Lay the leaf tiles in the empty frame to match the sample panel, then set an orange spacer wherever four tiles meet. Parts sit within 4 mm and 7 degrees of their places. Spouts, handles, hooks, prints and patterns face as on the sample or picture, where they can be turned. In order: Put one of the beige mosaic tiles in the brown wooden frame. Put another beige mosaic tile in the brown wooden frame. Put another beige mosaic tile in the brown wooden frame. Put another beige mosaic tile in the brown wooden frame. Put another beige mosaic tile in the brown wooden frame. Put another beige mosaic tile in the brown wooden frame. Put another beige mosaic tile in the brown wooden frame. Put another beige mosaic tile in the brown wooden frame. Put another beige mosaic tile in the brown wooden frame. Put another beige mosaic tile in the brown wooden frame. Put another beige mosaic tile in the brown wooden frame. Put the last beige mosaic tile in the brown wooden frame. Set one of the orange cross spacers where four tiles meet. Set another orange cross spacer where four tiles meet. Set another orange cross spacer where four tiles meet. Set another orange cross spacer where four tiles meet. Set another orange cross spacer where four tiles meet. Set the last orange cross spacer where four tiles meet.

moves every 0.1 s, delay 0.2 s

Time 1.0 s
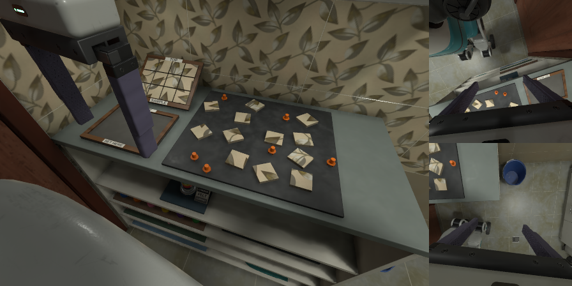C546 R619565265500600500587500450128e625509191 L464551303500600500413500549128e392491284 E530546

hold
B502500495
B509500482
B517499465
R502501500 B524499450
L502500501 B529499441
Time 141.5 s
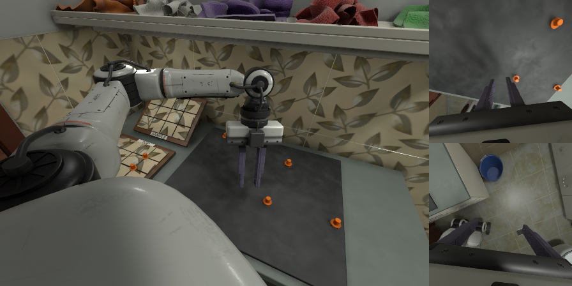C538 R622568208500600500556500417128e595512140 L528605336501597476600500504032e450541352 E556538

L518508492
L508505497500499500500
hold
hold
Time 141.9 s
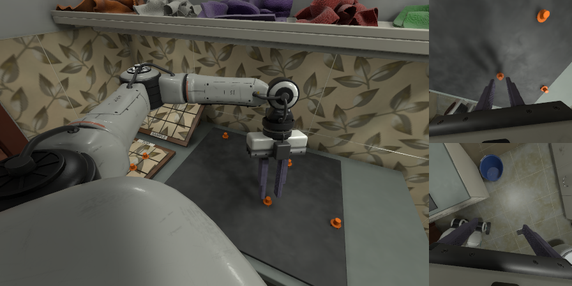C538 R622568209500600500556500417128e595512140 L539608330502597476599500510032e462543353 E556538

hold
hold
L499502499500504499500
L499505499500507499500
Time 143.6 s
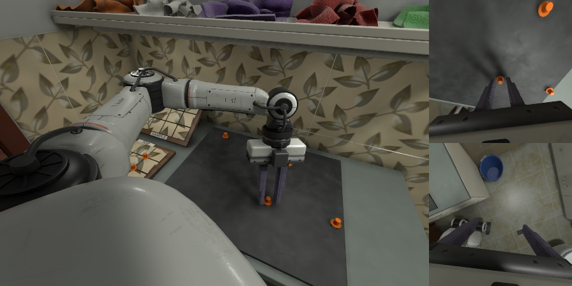C538 R622568208500600500556500417128e595513139 L539613330502597476600500505027e463545353 E556538

hold
L500492500
L499485500
L494483503500501500500
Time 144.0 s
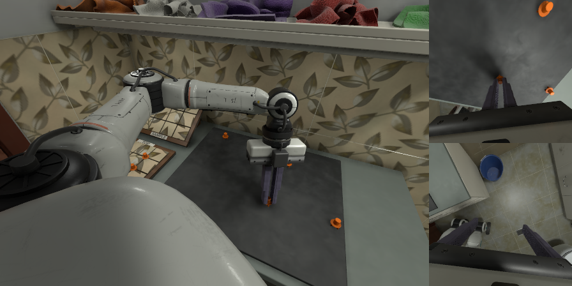C538 R622568208500600500556500417128e595513139 L539613330501597476600500505012e463545353 E556538

L486484507500502501500
L473486512500504501500
L462489517500505500500
L456494521500505500500
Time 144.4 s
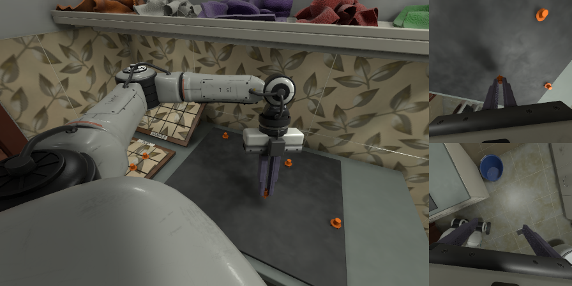C538 R622568208500600500556500417128e595513139 L534606332501597476600500502012e460543353 E556538

L453498522500506501500
L452500522500507501500
L451500522500507500500
L452500523500506500500
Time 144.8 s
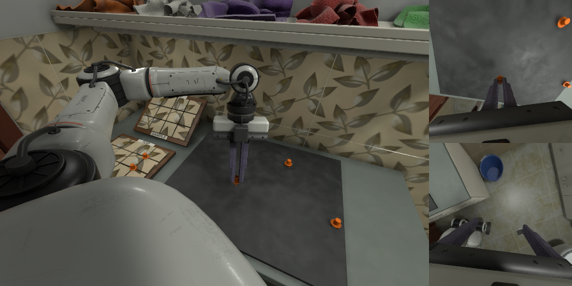C538 R622568208500600500556500417128e595513139 L514603342499597476600499494012e443542350 E556538

L452500523500506501500
L452501522500506501500
L452501522500506501500
L452500523500506501500
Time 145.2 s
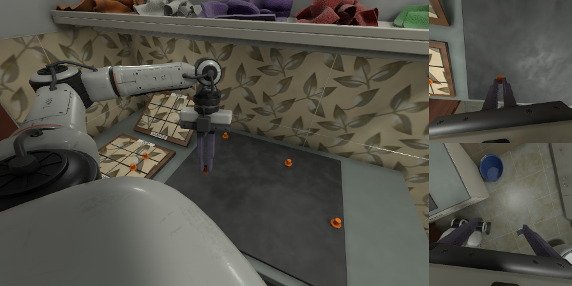C538 R622568208500600500556500417128e595513139 L493603352497597476599499484012e426540343 E556538

L452500523500506500500e477500483
L452500522500507500500e479502484
L452500522501507501500
L453500523501506501500
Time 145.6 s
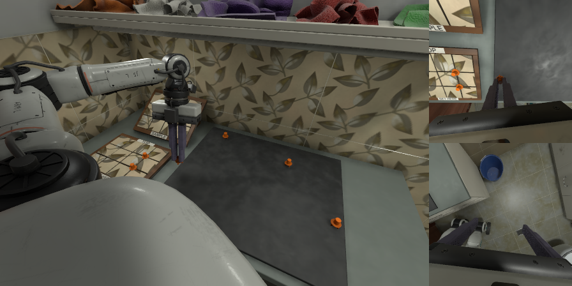C538 R622567208500600500556500417128e595512140 L471603361495597476597499475012e414538335 E556538

L452500523500506500500
L452500522500506500500
L453502522501506501500e493501493
L455506522501506501500
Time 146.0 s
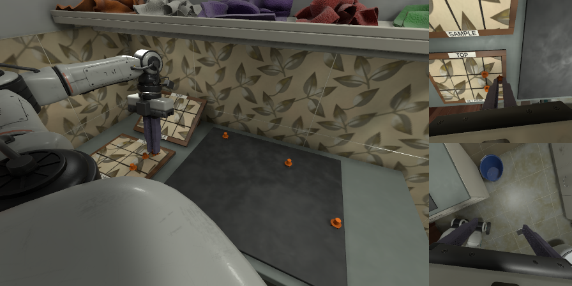C538 R622567208500600500556500417128e595512139 L449603371493597477594498466012e408538329 E556538

L459511520500506501500
L470512514500505501500
L482511509501503500500
L492507504
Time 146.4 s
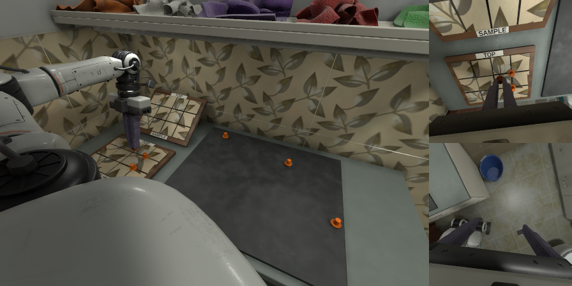C538 R622567208500600500556500417128e595512139 L430607380491597477591499458012e406538327 E556538

hold
L501500500
hold
hold
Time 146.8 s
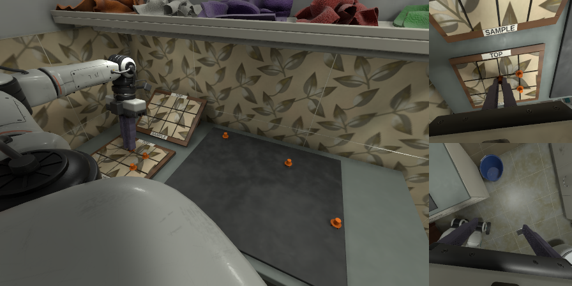C538 R622567208500600500556500417128e595513139 L427609382490597478590499456012e406537327 E556538

L501502500
L501504500
L500505500
L500504500
hold
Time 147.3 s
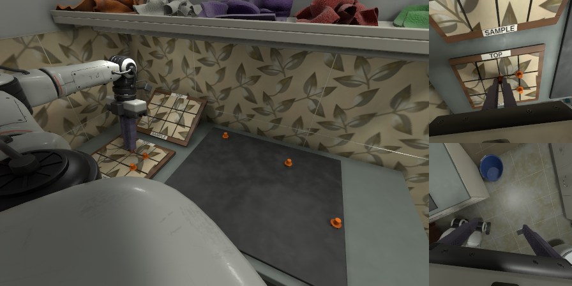C538 R622567208500600500556500417128e595512140 L427610382490597478590499456012e406537327 E556538

L501502500
L501501501
hold
hold
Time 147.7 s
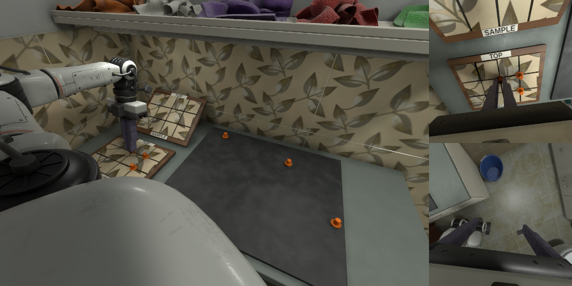C538 R622567209500600500556500417128e595512140 L427611382490597478590499457012e406537327 E556538

L499501499
hold
hold
hold
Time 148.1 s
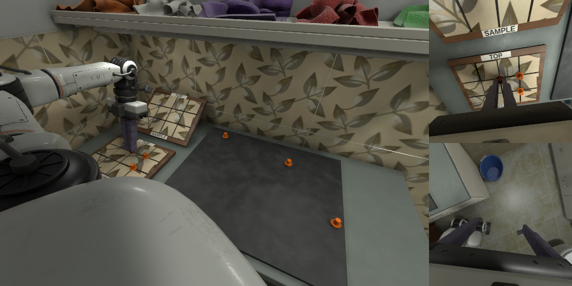C538 R622567209500600500556500417128e595512140 L427611382490597478590499456012e406537327 E556538

hold
L500501500
hold
L500503500
hold
L500504500
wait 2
L500502500
L500501500
L500501501
hold
L501501500
hold
